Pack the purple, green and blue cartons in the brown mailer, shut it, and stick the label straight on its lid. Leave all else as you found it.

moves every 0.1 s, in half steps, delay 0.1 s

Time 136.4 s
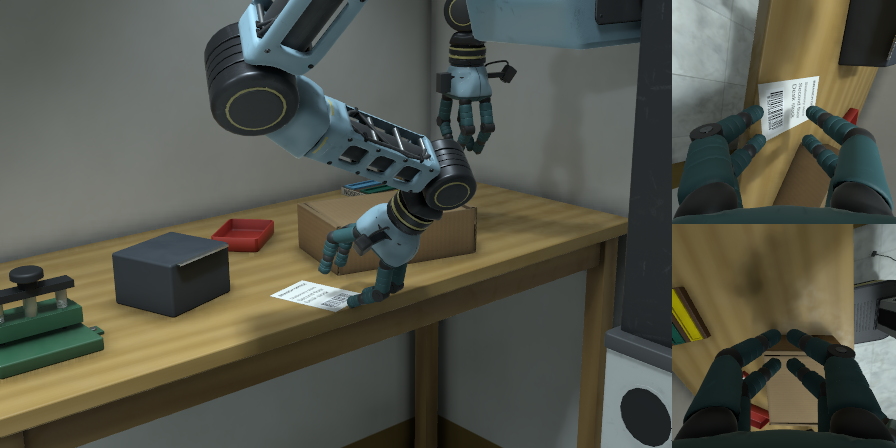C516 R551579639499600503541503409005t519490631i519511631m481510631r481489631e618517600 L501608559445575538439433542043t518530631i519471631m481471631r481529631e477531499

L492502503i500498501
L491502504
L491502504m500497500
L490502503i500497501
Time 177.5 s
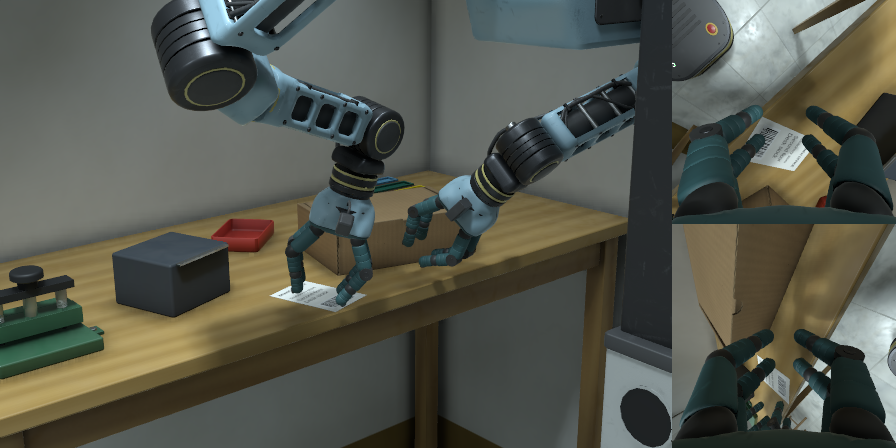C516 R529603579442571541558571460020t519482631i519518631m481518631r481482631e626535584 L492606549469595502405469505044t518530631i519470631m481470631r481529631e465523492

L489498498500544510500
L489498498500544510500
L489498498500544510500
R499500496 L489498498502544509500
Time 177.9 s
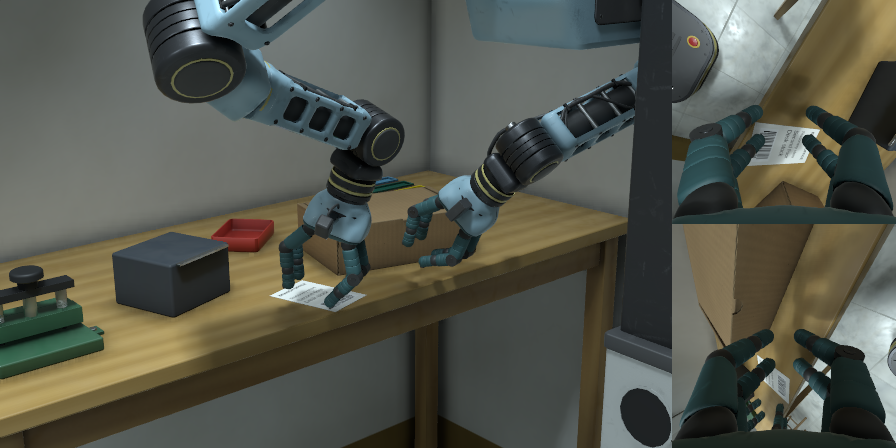C516 R529603579442571541558571460020t519482631i519518631m481518631r481482631e626535584 L490606549466593511412464530044t518530631i519470631m481470631r481529631e463521491

R488502484 L489498498502544509500
R475506466 L489498498502542509500
R462508449 L489498498502542509500
R454510439 L489498498500538507500
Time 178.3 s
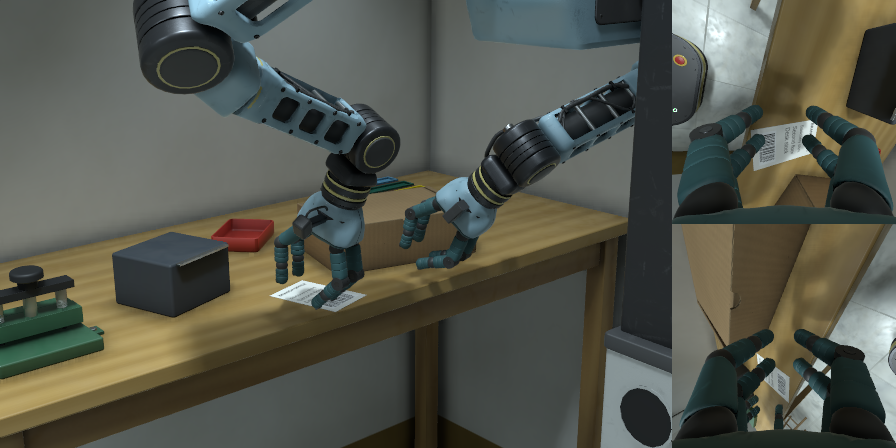C516 R527604577442571541558571460020t519482631i519518631m481518631r481482631e624536583 L488606549465592521425460552044t518530631i519470631m481470631r481529631e461518489

R451510434 L492502499502532506500
R450510433 L493506498501522504500
R450510440 L497510500500512503500
R453512448 L500514500
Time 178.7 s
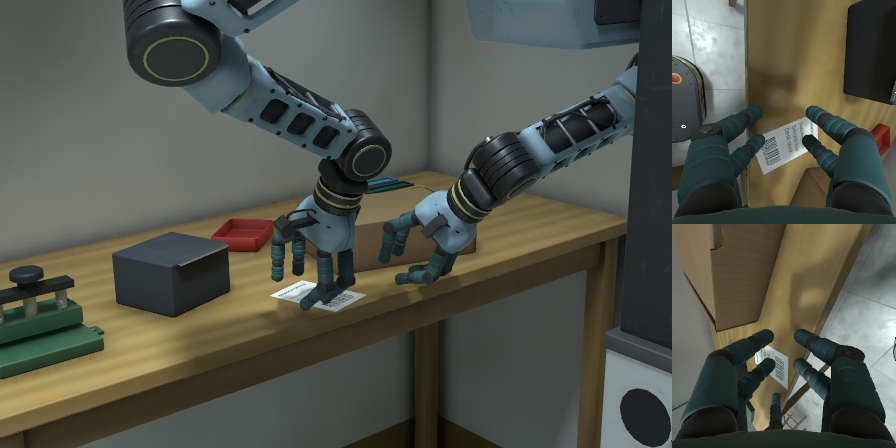C516 R519606567442571541558571460020t519482631i519518631m481518631r481482631e615542577 L486606549467590528438457566044t518530631i519470631m481470631r481529631e459516487

R457512460 L502512499500502500500
R463512470 L502510499
R469510478 L502506499
R474510485
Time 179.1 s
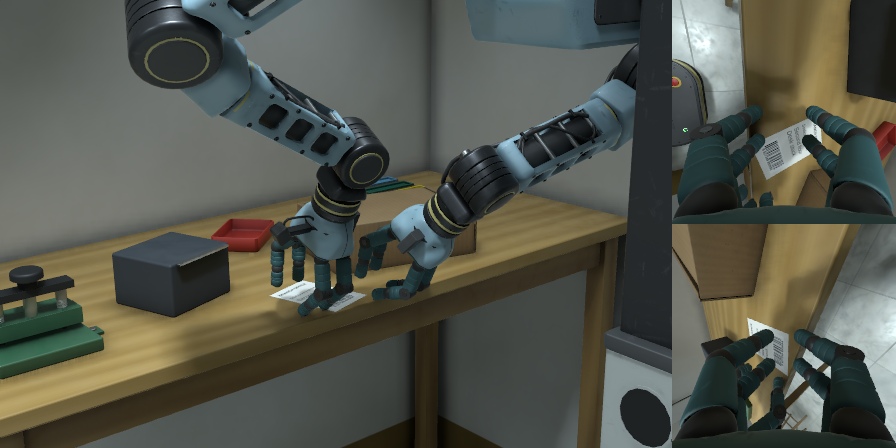C516 R511608559442571541558571460020t519482631i519518631m481518631r481482631e606545571 L485608549467590529440457567044t518530631i519470631m481470631r481529631e460517488

R483506490 L503504498
hold
hold
hold
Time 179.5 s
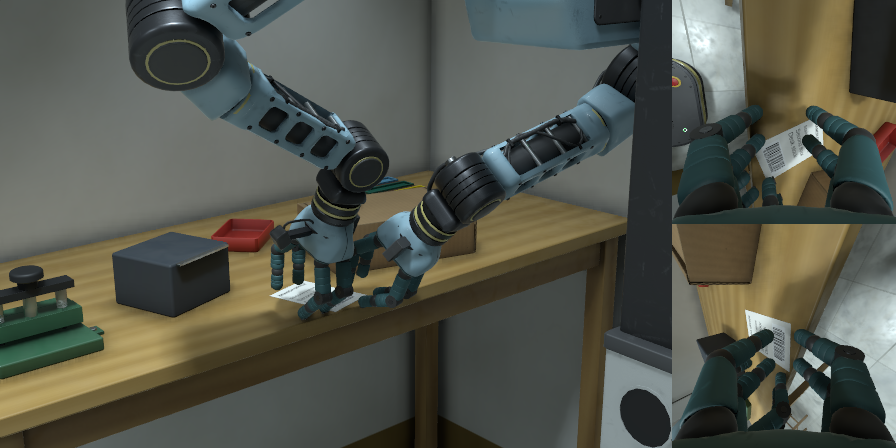C516 R507610557442571541558571460020t519482631i519518631m481518631r481482631e603545569 L485609549467590529440457567044t518530631i519470631m481471631r481529631e460517488

hold
hold
L503500500m500498500
hold
hold
L503500500
Lm500497501
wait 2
L502500503
L505502506m500496501
L506502508
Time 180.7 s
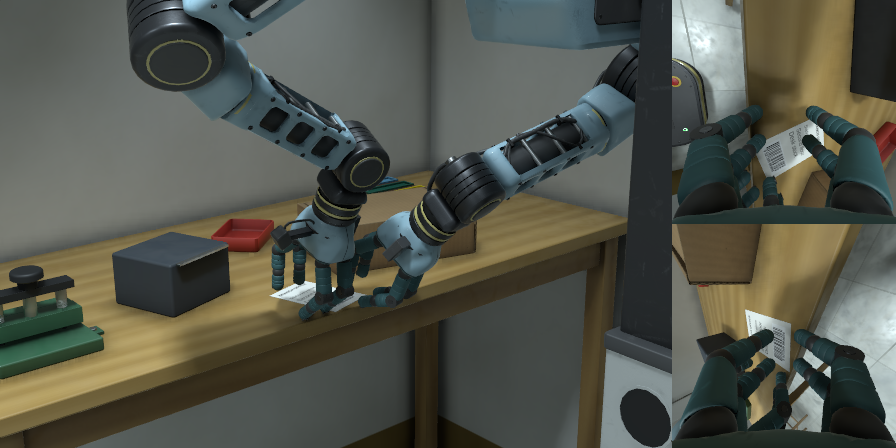C516 R507610557442571541558571460020t519482631i519518631m481518631r481482631e603545569 L486609549467590529440457567044t518530631i519470631m481471631r481529631e460517488

L506502508
L506500508
L504500509m500495501
L504500509
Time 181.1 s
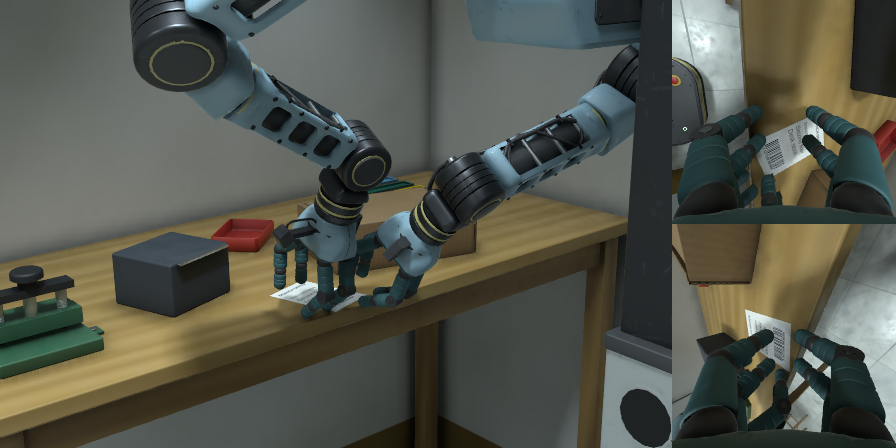C516 R507610557442571541558571460020t519482631i519518631m481518631r481482631e603545569 L486609550467590529440457567044t518530631i519470631m481471631r481529631e461517489

L506500511
hold
L507500510m500496501
hold
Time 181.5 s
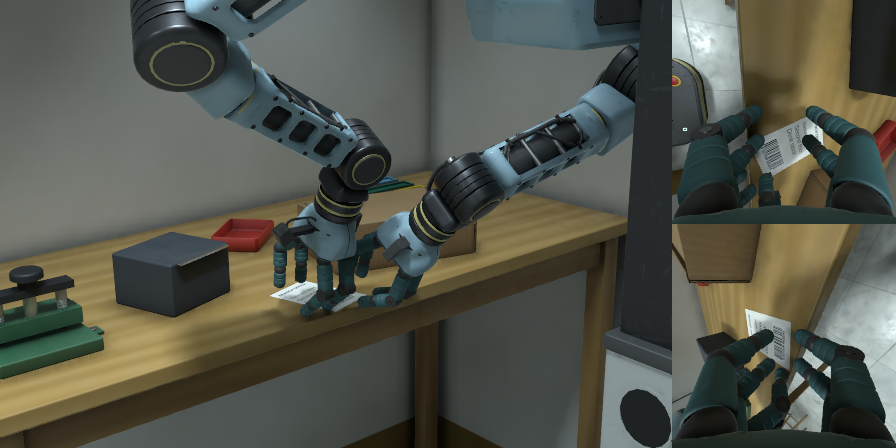C516 R507610557442571541558571460020t519482631i519518631m481518631r481482631e602545569 L486609551467590528440457568044t518530631i519470631m481469631r481529631e461517490

hold
hold
hold
Lm500497500
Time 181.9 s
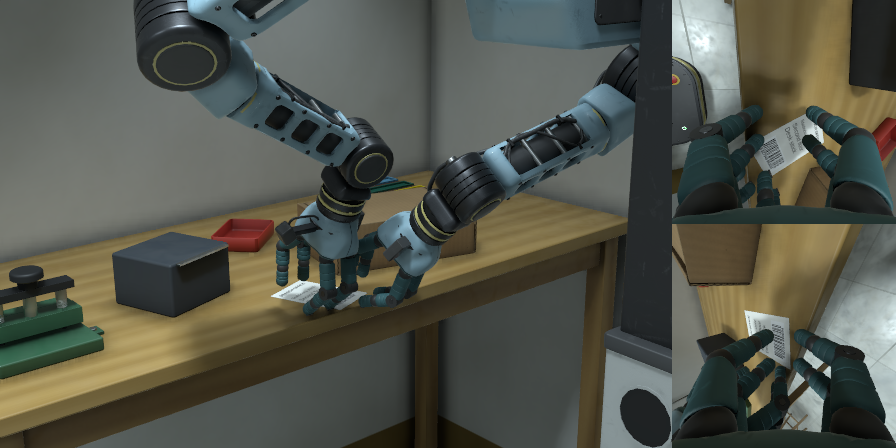C516 R507610557442571541558571460020t519482631i519518631m481518631r481482631e603545569 L487609552467590529440457568044t518530631i519470631m481469631r481529631e461518490

hold
Lm500497500
hold
Lm500498501
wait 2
R520494503t500505500i500495500m500495500r500506500 L499488498
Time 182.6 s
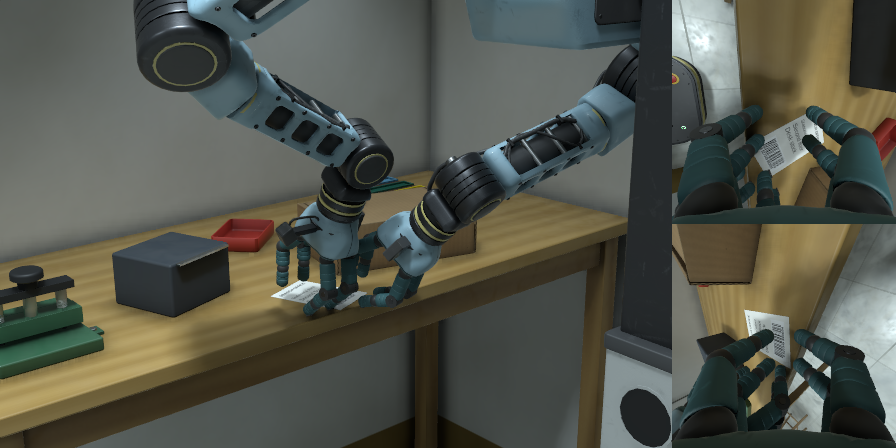C516 R507610557442571541558571460020t519482631i519518631m481518631r481482631e603545569 L487609552467590529440457567044t518530631i519470631m481470631r481529631e461518490

R540490510 L498476497
R563482528t500505500i500495500m500495500r500506500 L495472504495496494500m500499500
R575474546t500501500i500499500m500499500r500502500 L496476511489492486500m500501499
R583468570t500505498i500493497m500493497r500507497 L491480522482488476500m500502499
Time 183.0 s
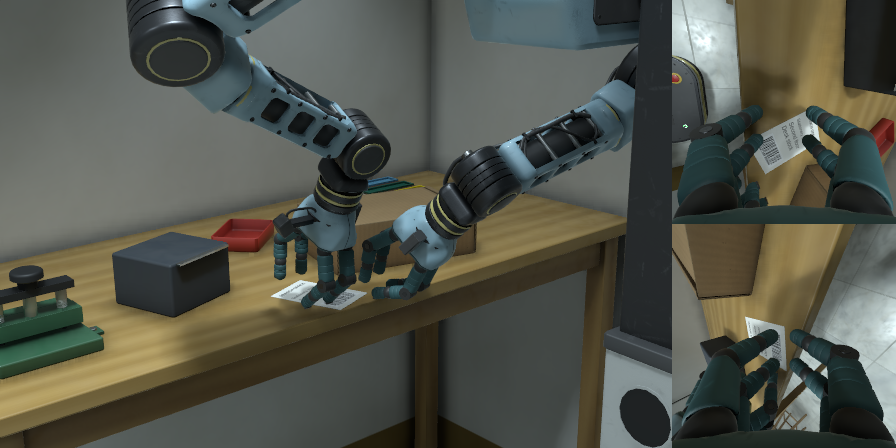C516 R514608560442571540558571460010t519487631i519513631m481514631r481488631e608545572 L486606552469591527438459567044t518530631i519470631m481468632r481529631e460516489

R585464586t500502500i500497500m500497500r500501500 L489484528477486470500
R581464592t500504499i500494498m500494498r500507498 L487486532475484466500
R576466588t500507497i500489496m500489496r500512495 L487488532475484464500
R561472572t500499501i500501501m500501501r500498501 L488490534475484464500
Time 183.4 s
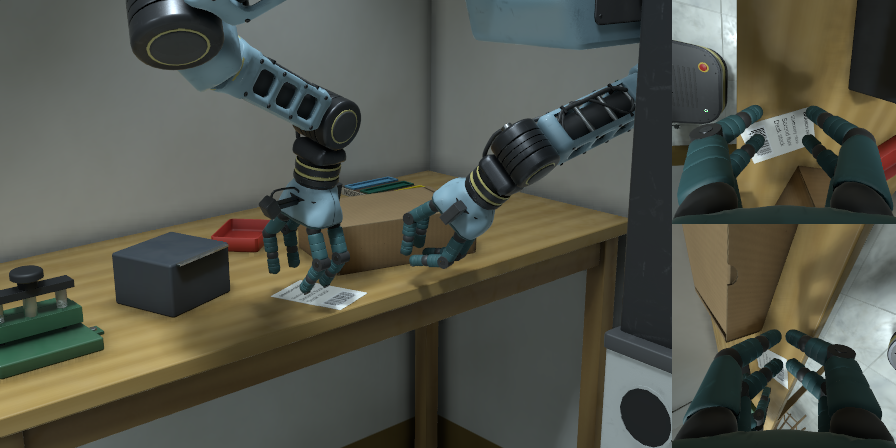C516 R528602574442571540558571460001t519491630i519508630m481509630r481493630e623538582 L484604557484598512427480565044t518530631i519470631m481470631r481529631e459513492

R546478551 L489496538475484464500
R526486528 L491502544475484464500
Rt500499500 L492508546475482464500
Rr500499500 L494512545476484465500
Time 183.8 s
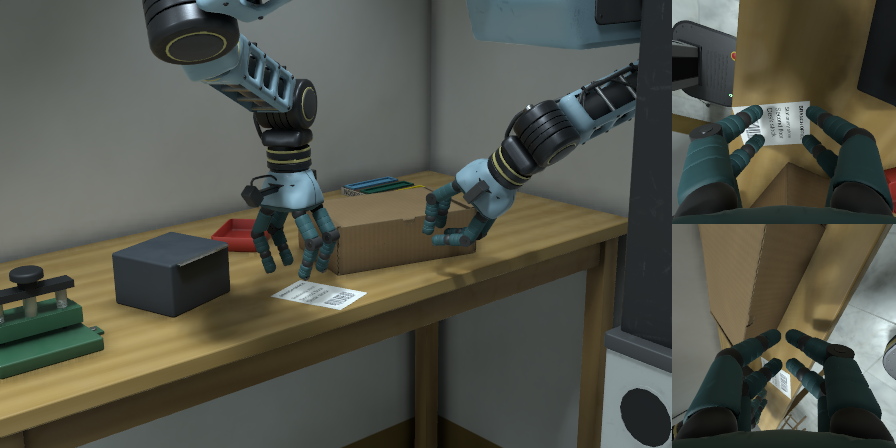C516 R536598583442571540558571460004t519489631i519510631m481510631r481490631e633530587 L483603564505600496419507559044t518530631i519470631m481470631r481529631e462513498

L494512539480486470500
L496514528486490478500
L498518517492492486500
L499522506
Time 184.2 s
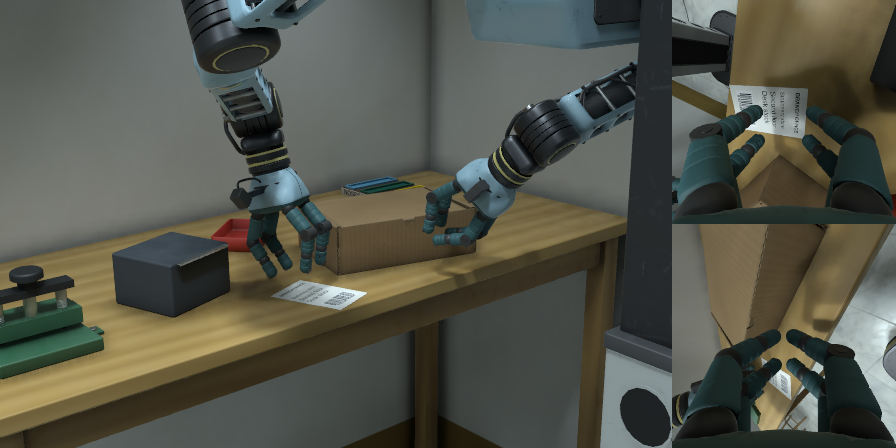C516 R536598583442571541558571460004t519489631i519510631m481510631r481490631e633530587 L482606570524596486418528550044t518530631i519470631m481470631r481529631e471517509

L500524500
L500518497
L500508497
hold
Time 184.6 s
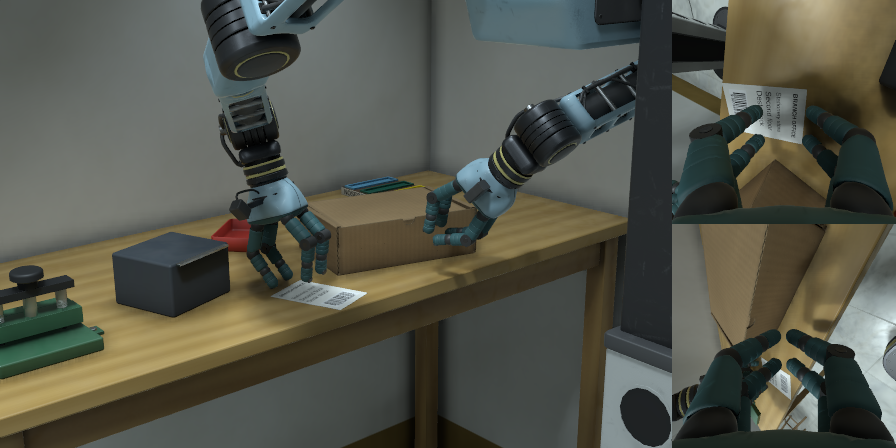C516 R536598583442571541558571460004t519489631i519510631m481510631r481489631e633530587 L482609571526596485418530549044t518530631i519470631m481470631r481529631e476519512

hold
L500498497500500500500
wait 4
R500500497
L500498497
hold
hold
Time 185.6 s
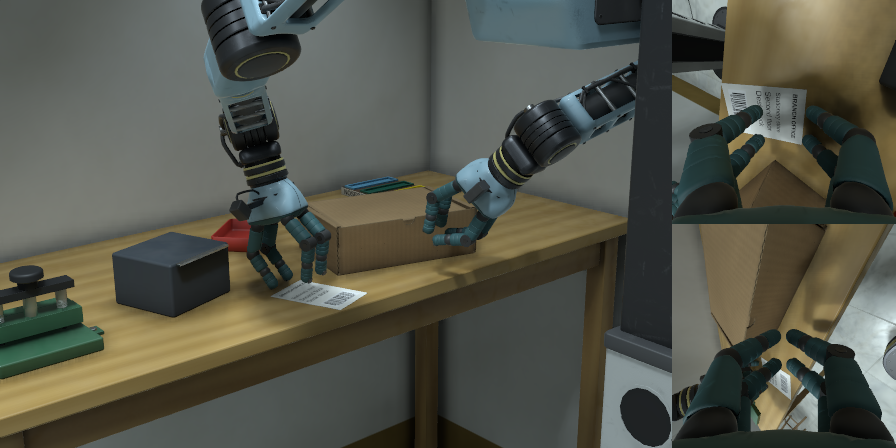C516 R536598583442571541558571460004t519489631i519510631m481510631r481489631e633530587 L482609571525596485418530549044t518530631i519470631m481470631r481529631e476519512

L502500496498500501500
L503502498495502504500
L503504498
L503504498
L502504496
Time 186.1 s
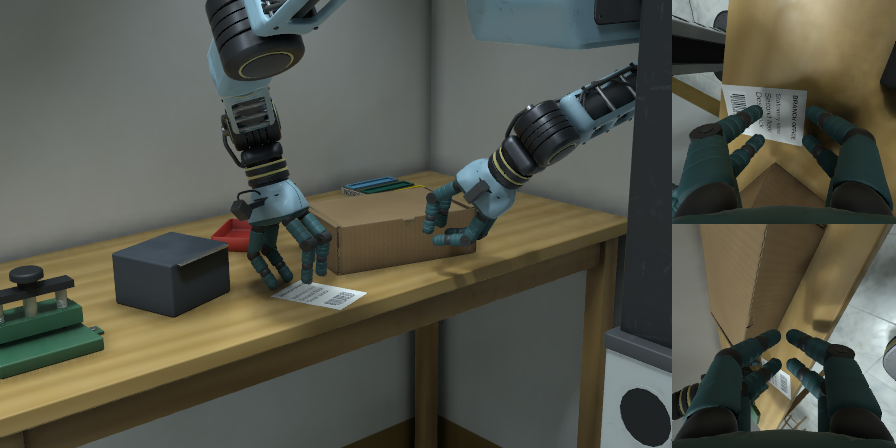C516 R536598583442571541558571460004t519489631i519510631m481510631r481489631e633530587 L482610571524596483418529549044t518530631i519470631m481470631r481529631e478519514

hold
Lr500501500
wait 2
L504500495t501499499
L506500495r500501501
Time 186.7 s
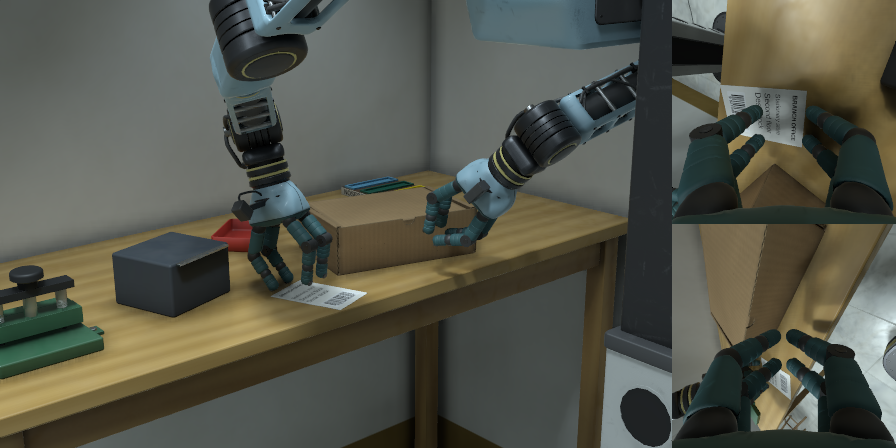C516 R536598583442571541558571460004t519489631i519510631m481510631r481489631e633530587 L482610571523596483418529549044t518530631i519470631m481470631r481529631e478520514

L508498494r500501501
L510500493t500501500r500501501
L508500491
L510500493499502498500
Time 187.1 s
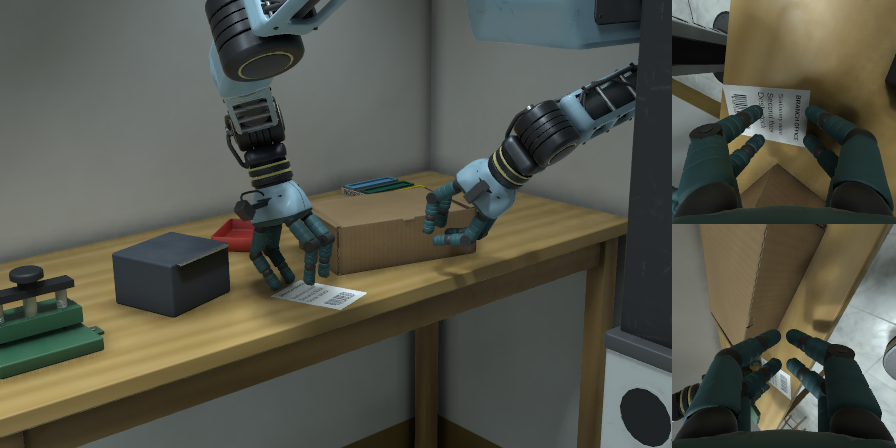C516 R536598583442571541558571460004t519489631i519510631m481510631r481489631e633530587 L483610570524596483418529549044t519530630i519470631m481470631r481531631e477520513

L510500493499506498500
L512500493499508498500
L512500493500508500500
L512500493500508500500r500499500
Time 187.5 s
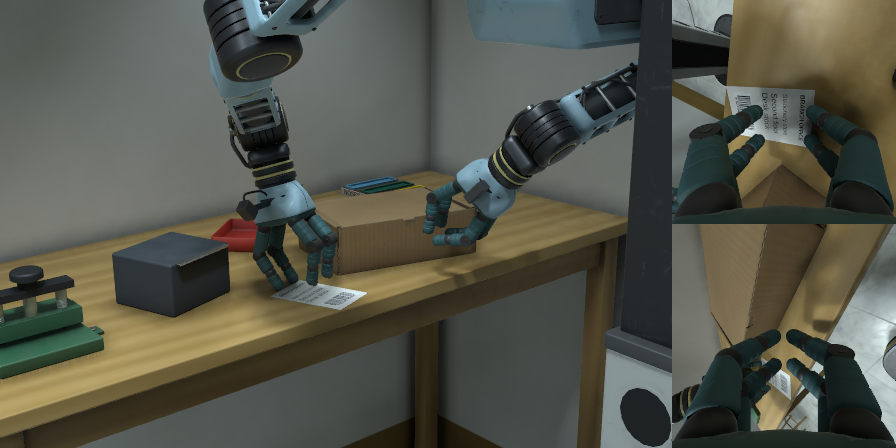C516 R536598583442571541558571460004t519489631i519510631m481510631r481489631e633530587 L485610569523596482419529552044t519530631i519470631m481470631r481532631e477520513

hold
Lr500496500
Lr500494500
Lr500493499
Lr500492499
Lr500491499
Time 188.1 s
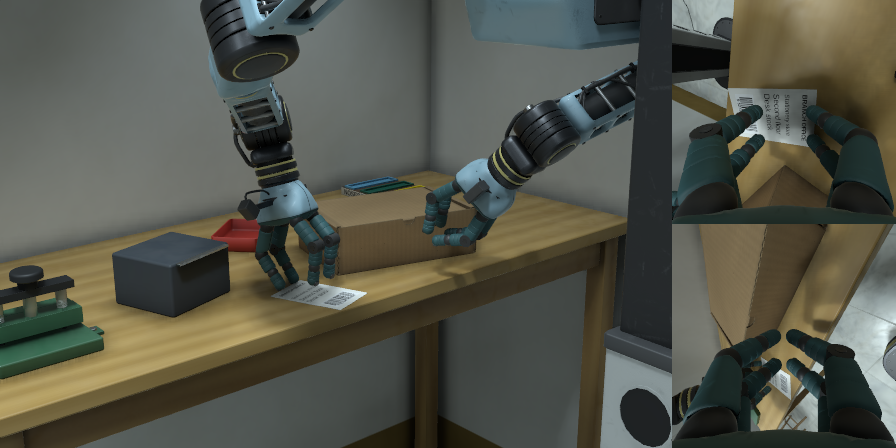C516 R536598583442571541558571460004t519489631i519510631m481510631r481489631e633530587 L485610569522596482420528553044t519530631i519470631m481470631r481534631e476519512

L508502497
Lr500490499
L506502495r500489499
L506500495
L505500494r500488499
Lr500487499
Lr500486499
Lr500486499
L507500492r500485498
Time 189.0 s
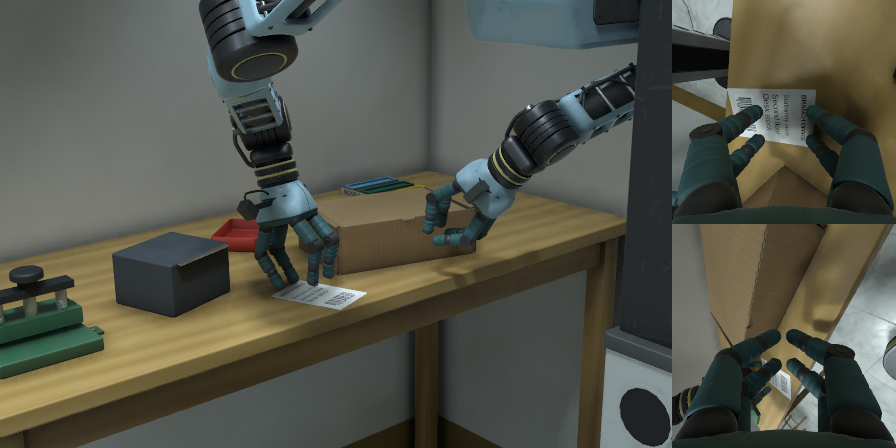C516 R536598583442571541558571460004t519489631i519510631m481510631r481489631e633530587 L485610569522596482420528554044t519530631i519470631m481470631r481534632e476519512

hold
Lr500484498
Lr500483497
hold
Lr500482497
hold
Lr500481496
Lr500480496
hold
R500498497 L510500493r500479495
L511500492
L513500490r500478495
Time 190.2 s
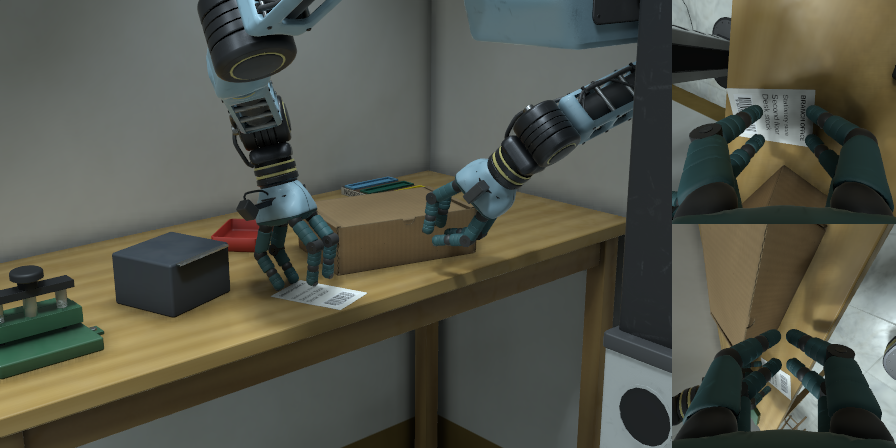C516 R536598583442571541558571460004t519489631i519510631m481510631r481489631e633530587 L485610569522596482420528554044t519530631i519470631m481470631r481533632e475519512

Le502496506
L514500489r500477495
L514500489
Lr500475494
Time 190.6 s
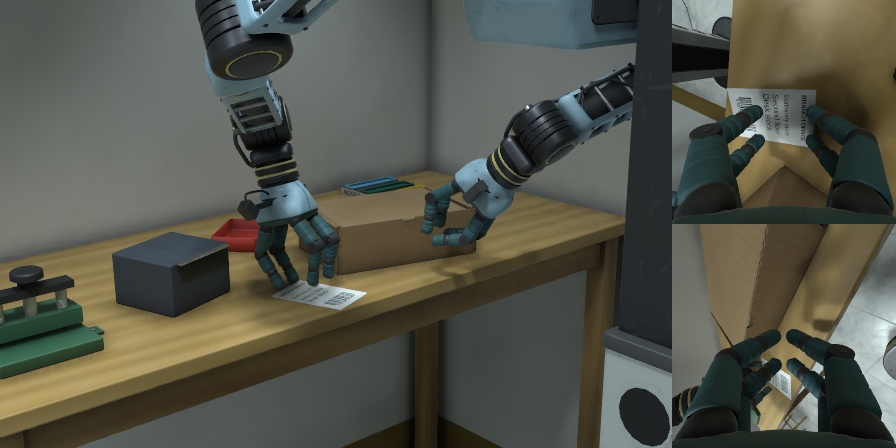C516 R535598583442571541558571460004t519489631i519510631m481510631r481489631e633530587 L485610569522596483420528553044t519530631i519470631m481470631r481534632e475519512

L514500489
Lr500473493
hold
Lr500471492
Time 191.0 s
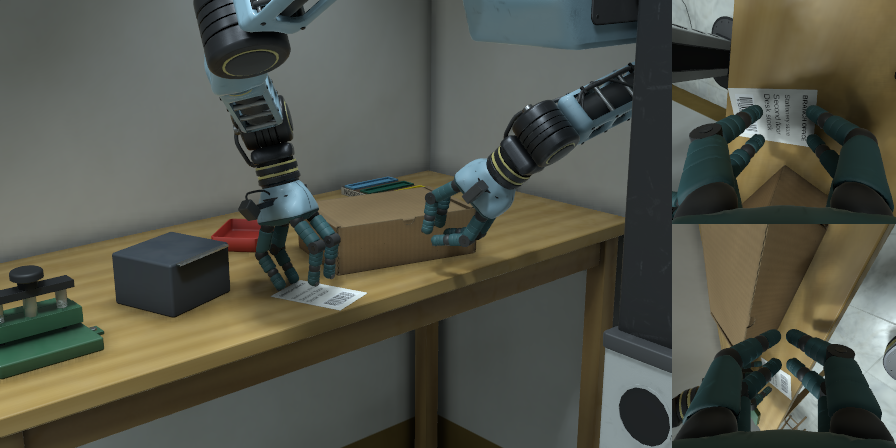C516 R535598583442571541558571460004t519489631i519510631m481510631r481489631e633530587 L485610569522596483420528553044t519530631i519470631m481470631r481535632e474518511

hold
Lr500470492
Lr500469491
Lr500468491
hold
Lr500467490
hold
L514498489r500466489
Lr500465489
Lr500464488
hold
Lr500463487
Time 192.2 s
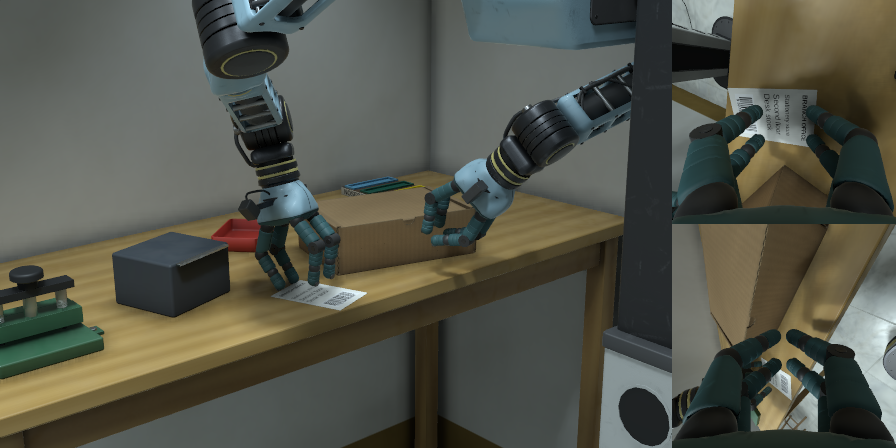C516 R535598583442571541558571460004t519489631i519510631m481510631r481489631e633530587 L485610569522596483420528553044t519530631i519470631m481470631r481534631e474518511

hold
Lr500473491
Lr500514505
Lr500525508
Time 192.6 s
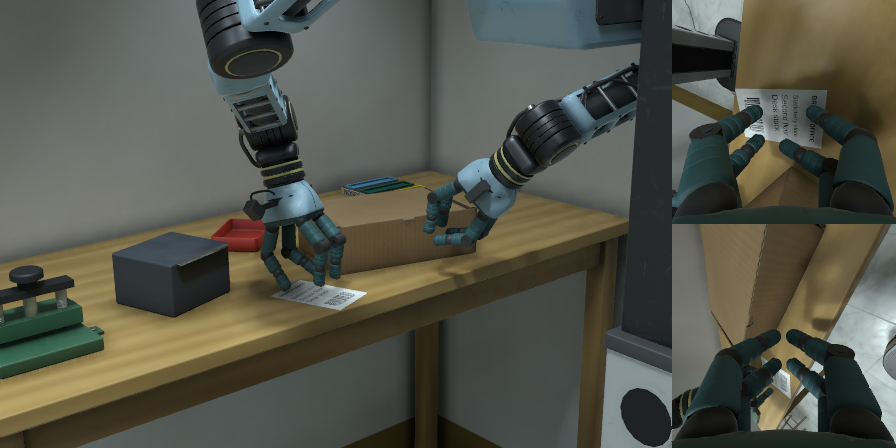C516 R536598582442570541558571460004t519489631i519510631m481510631r481489631e633530587 L487610567522596482421529554044t519530631i519470631m481470631r481503622e474519511

Lr500524507
hold
Lr500507502
hold
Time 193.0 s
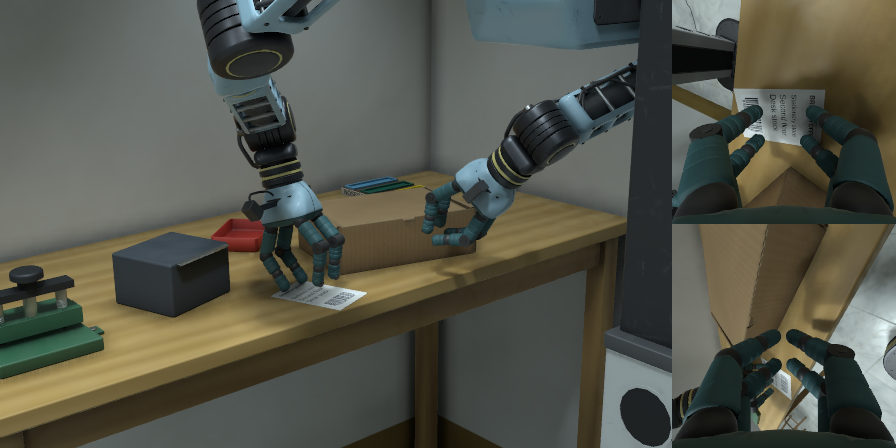C516 R535598583442571541558571460004t519489631i519510631m481510631r481489631e633530587 L487610568523596481421529554044t519530631i519470631m481470631r481528630e475519511

L500496497t500496500i500505500m500505500r500496500
L497486500r500495500
L496476501500496500500t500496500i500505500m500505500r500495500
L496478501500488503500t500496500i500505500m500505500r500495500
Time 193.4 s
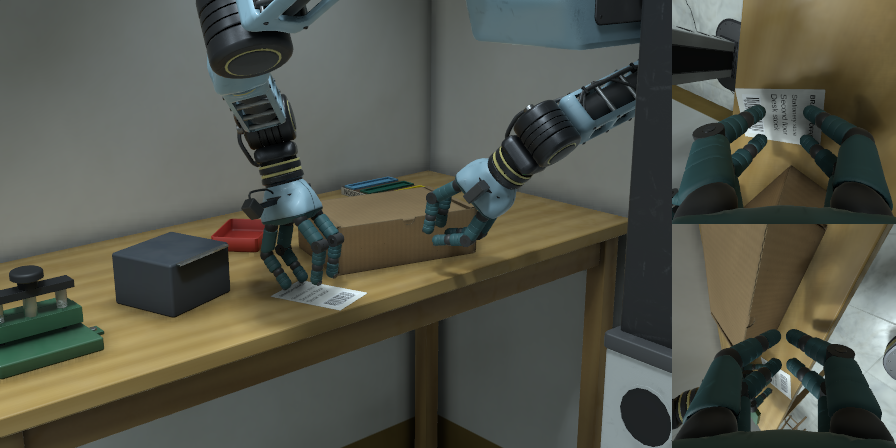C516 R536598583442571541558571460004t519489631i519510631m481510631r481489631e633530587 L487609568523596482421529554037t519527631i519474631m481473631r481526631e474518511

L494486502498478504500t500496500i500505500m500505500r500496500
L494494502499468506500t500496500
L492498503499460508500t500498500i500504499m500504499r500496499
L492500503499456508500t500494498i500510497m500510497r500490497
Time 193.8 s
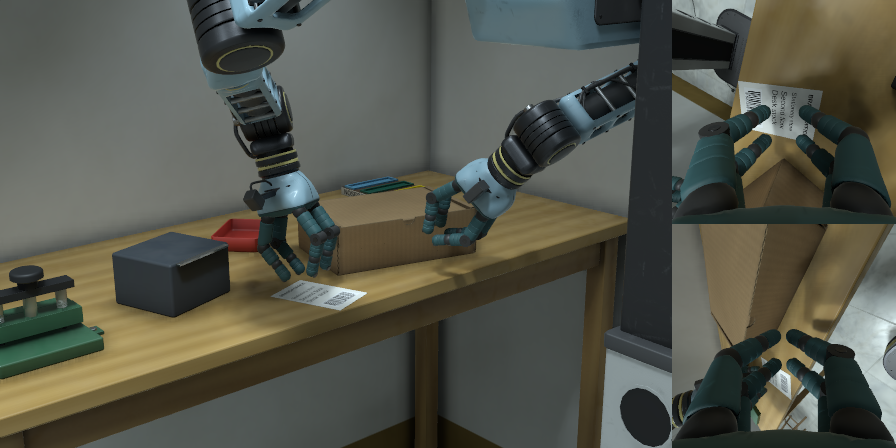C516 R536598583442571541558571460004t519489631i519510631m481510631r481489631e633530587 L486606569523596484414527542027t519522631i519479631m481478631r481522631e472517510

L492502503499456508500t500499500i500503500m500503500r500497500
L492500503499456508500t500495499i500507498m500507498r500493498
L492500503499456508500t500502502i500495502m500495502r500505502
L492500503499456508500t500502501
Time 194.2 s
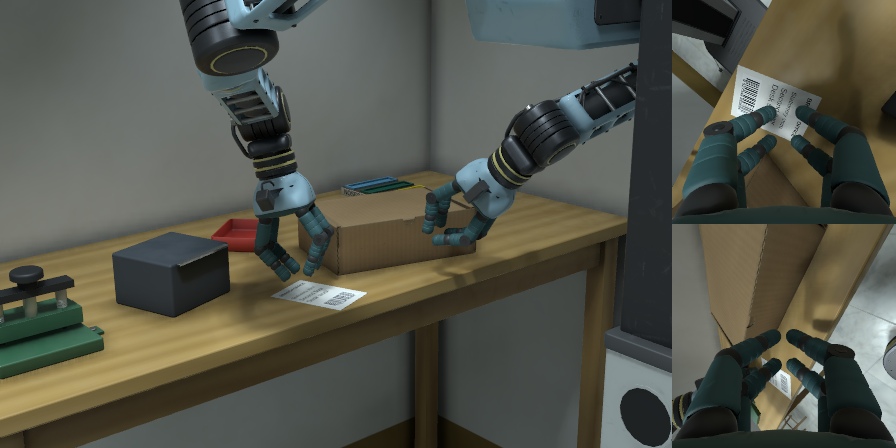C516 R535598583442571541558571460004t519489631i519510631m481510631r481489631e633530587 L484607570521597489404523517017t519518630i519485629m481485629r481515629e471517508

L492500503500456510500
L492500503500456510500e493494498
L492500503499456508500m500499500
L491500504499456508500i500499500
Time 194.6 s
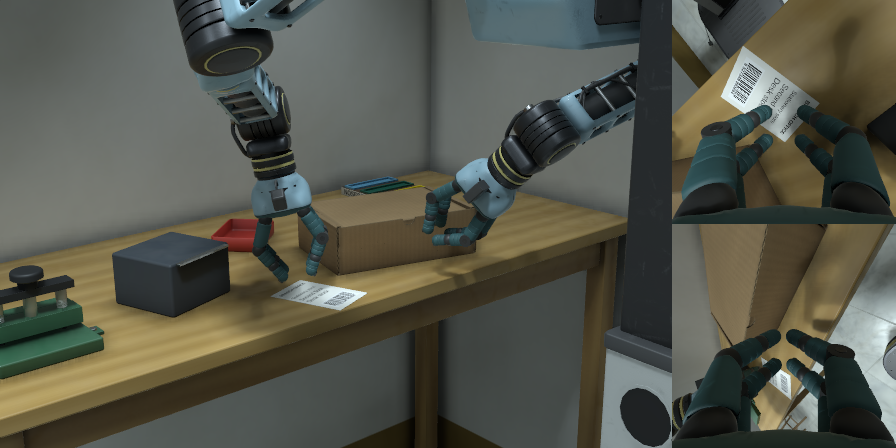C516 R536598583442571541558571460004t519489631i519510631m481510631r481489631e633530587 L483607571518598494402517491025t519521631i519480631m481479631r481520631e469517507

L491502504499456508500
L494502505500456510500
L494500505499456508500
L494500505499456508500
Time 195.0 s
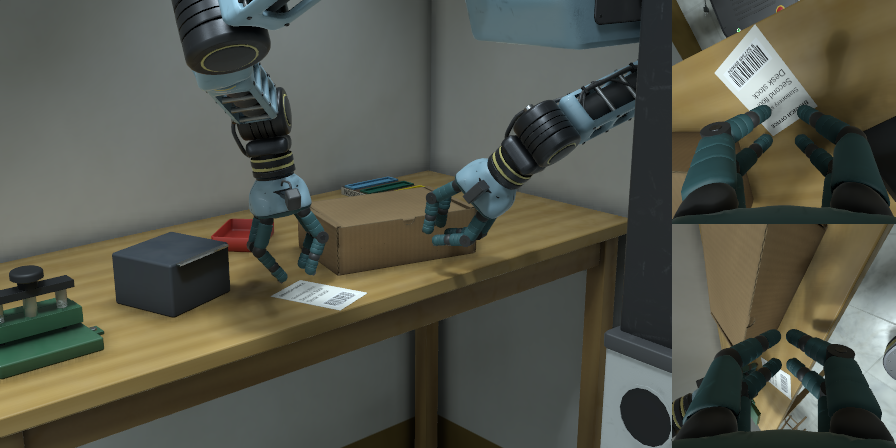C516 R536598583442571541558571460004t519489631i519510631m481510631r481489631e633530587 L481608572514599497407512465026t519521631i519479631m481479631r481521631e469517506

L492500503499456508500
L492502503498456511500
L492500503498456511500
L494500505499456508500
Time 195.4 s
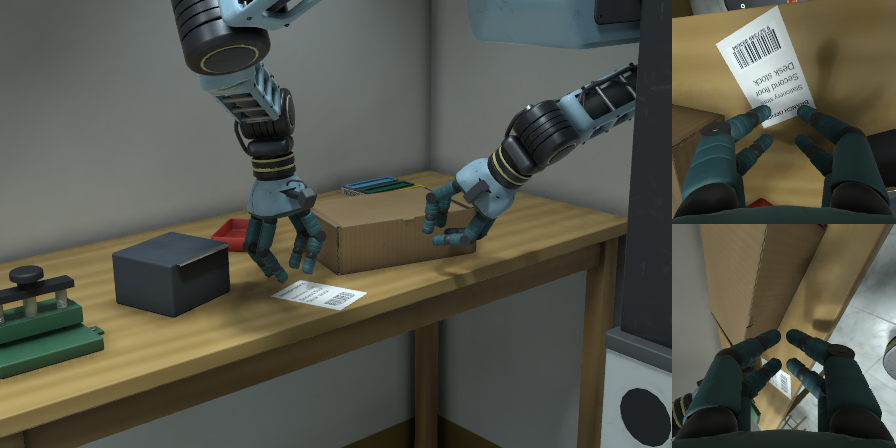C516 R536598583442571541558571460004t519489631i519510631m481510631r481489631e633530587 L479608573509600499419507441026t519521631i519479631m481479631r481521631e469517506

L494500505499456508500e504496509
L494502505499456508500
L489502506500458510500
L481504512499466508500
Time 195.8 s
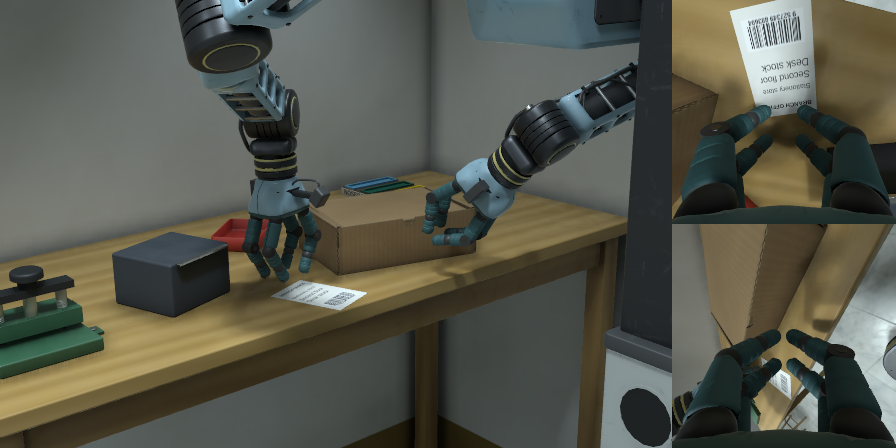C516 R536598583442571541558571460004t519489631i519510631m481510631r481489631e633530587 L478608574503600500437502422026t519521631i519479631m481479631r481521631e469516507

L474508515499476506500
L475514514
L483518508
L492512503
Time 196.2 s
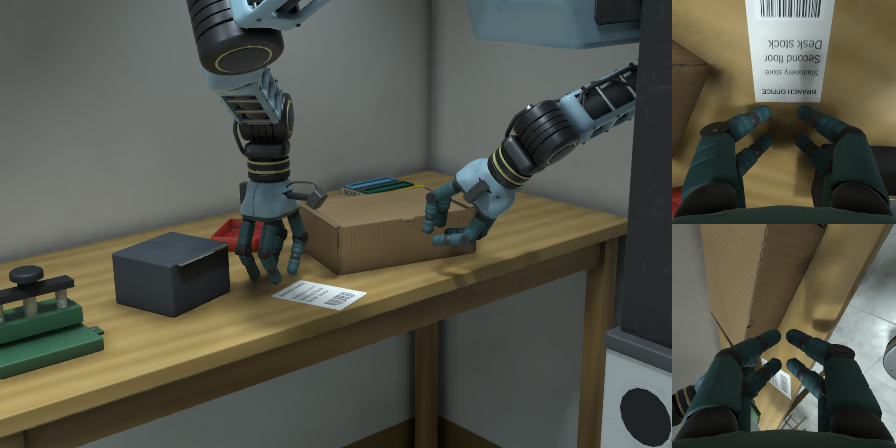C516 R536598583442571541558571460004t519489631i519510631m481510631r481489631e633530587 L474610577500600500449500414026t519521631i519479631m481479631r481521631e472517510

hold
hold
L500500497
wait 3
L502500496502500503500
